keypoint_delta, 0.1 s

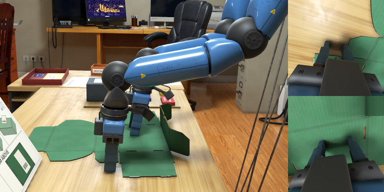R -23 404 1105, -17 99 -1, -8 0 100, 60. L -78 406 852, -8 100 -1, -9 0 100, 34. Base. Camera 421, 1 26 97, 100 -2 0

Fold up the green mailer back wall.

R500510500499500496498500505 L499504507500500499499500499 B500500500
